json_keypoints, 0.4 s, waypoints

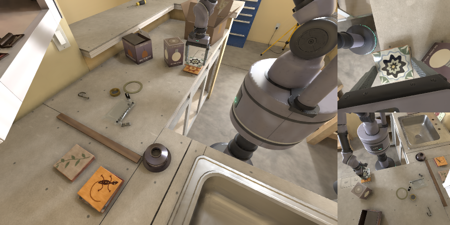R 458 -154 993, 0 1 -100, 100 6 0, 101. Camera 218 650 1472, 30 -58 -76, -88 -47 0
{"arm": {"points": [458.1, -154.8, 1112.8, 397.9, -157.2, 992.6, 518.9, -150.0, 993.0]}}

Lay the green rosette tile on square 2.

{"arm": {"points": [470.0, -252.2, 1103.1, 414.2, -252.1, 983.2, 525.5, -252.6, 983.1]}}
